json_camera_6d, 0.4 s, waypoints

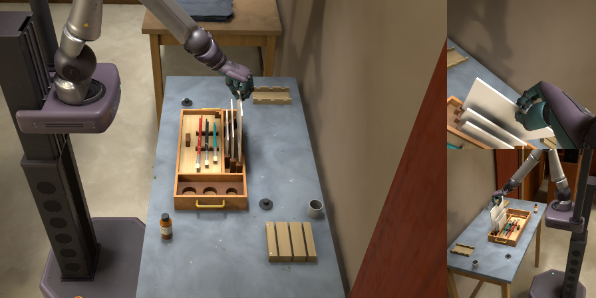R 54 -169 1481, 10 78 62, 100 -9 -5, 1, tips 15 38 124, 23 53 125, 6 53 125, -10 43 56, -21 40 52. Base. Camera 1108, 2 -74 -67
{"arm": {"position": [0.054, -0.169, 1.481], "rotation": [-0.018, -0.622, 0.782, 0.995, -0.088, -0.047], "gripper": 0.001, "thumb": [0.015, 0.038, 0.124], "index": [0.023, 0.053, 0.125], "middle": [0.006, 0.053, 0.125], "ring": [-0.010, 0.043, 0.056], "little": [-0.021, 0.040, 0.052]}, "base": [0.000, 0.000, 0.000]}

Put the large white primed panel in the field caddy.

{"arm": {"position": [0.054, -0.164, 1.490], "rotation": [-0.010, -0.629, 0.777, 0.995, -0.080, -0.052], "gripper": 0.000, "thumb": [0.016, 0.048, 0.120], "index": [0.022, 0.047, 0.122], "middle": [0.005, 0.048, 0.122], "ring": [-0.010, 0.043, 0.056], "little": [-0.020, 0.040, 0.052]}, "base": [0.000, 0.001, 0.000]}
